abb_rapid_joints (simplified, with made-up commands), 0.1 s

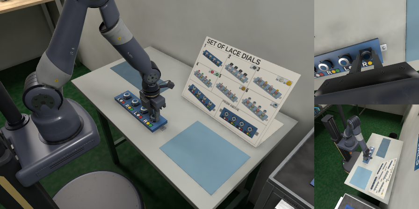R joints 20 43 109 1 28 -22, 399 -123 35, 1 1 -100, 1 -100 -1, 31. Torso joints 526. Base. Camera -6 -703 710, 45 61 -65, 77 -63 -6
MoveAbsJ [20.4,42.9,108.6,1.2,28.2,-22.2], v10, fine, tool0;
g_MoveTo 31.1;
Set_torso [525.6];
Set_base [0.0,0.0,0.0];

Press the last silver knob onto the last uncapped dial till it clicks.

MoveAbsJ [20.4,43.1,108.6,1.4,28.0,-22.4], v20, fine, tool0;
g_MoveTo 21.7;
Set_base [0.2,0.1,0.0];
